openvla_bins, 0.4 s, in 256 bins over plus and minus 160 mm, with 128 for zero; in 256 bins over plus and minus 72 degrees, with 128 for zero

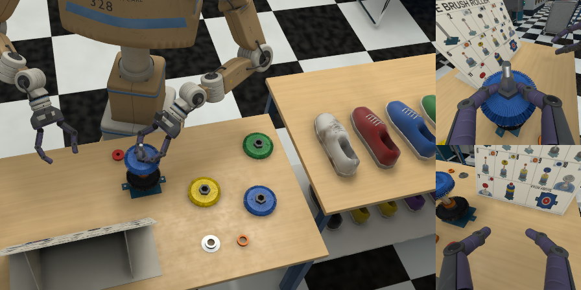R -471 28 1454, 33 93 19, -86 38 -36, 62, tips 0 -40 146, 0 39 147. L -227 29 1459, -64 77 1, -71 -60 36, 28, tips 0 22 146, 0 -23 146. Base. Camera 1381, 9 -58 -81

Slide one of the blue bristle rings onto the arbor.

128 128 128 128 128 128 126 128 128 128 128 128 128 125 149 158 128 128 128 27 128 128 128 128 128 128 128 128 128
